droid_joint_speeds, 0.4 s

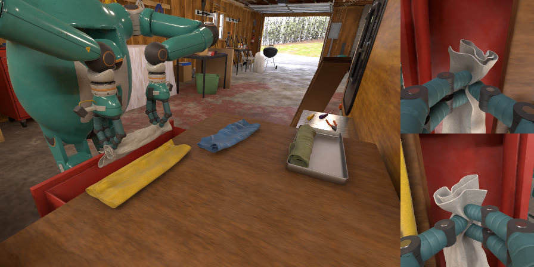R joints 92 56 -99 129 78 -66 -89, 312 -137 849, -1 0 -100, -100 -4 1, 0, tips 0 -8 144, 12 4 146, -12 4 145. L joints 82 44 -85 125 -106 79 102, 306 69 848, 0 -1 -100, 100 5 0, 0, tips 0 10 145, 12 -3 146, -12 -5 147. Torso joints 482. Base. Camera 810 -473 1138, -47 78 -41, 85 53 3

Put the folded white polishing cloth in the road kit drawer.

[-0.27, -0.21, -0.14, -0.11, -0.40, 0.08, 0.19, 1.00, 0.000, 0.000, 0.000, 0.000, 0.000, 0.000, 0.000, 0.000, 0.000, -0.24, -0.08, -0.21, -0.07, -0.38, -0.13, 0.05, 1.00, 0.000, 0.000, 0.000, 0.000, 0.000, 0.000, 0.000, 0.000, 0.000, -0.002, 0.000, 0.000, 0.000]
